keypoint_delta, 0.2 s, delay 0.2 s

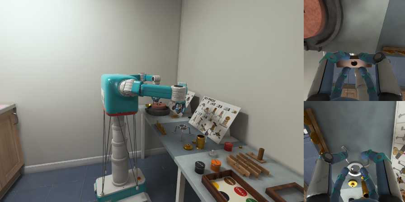R 244 368 1165, 0 100 -1, 77 0 -64, 40, tips 0 -27 123, 27 0 123, 0 27 123, -27 0 123. L 49 336 1436, 1 100 0, 92 -1 -40, 29, tips 0 21 122, 21 0 122, 0 -21 122, -21 0 122. Base. Camera 532, 1 23 97, 100 -2 0

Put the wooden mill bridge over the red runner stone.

R500500500504500497497500503t500500500i500500500m500500500r499500500 L506456595486501507512501495t500490495i487500494m500515493r514500494
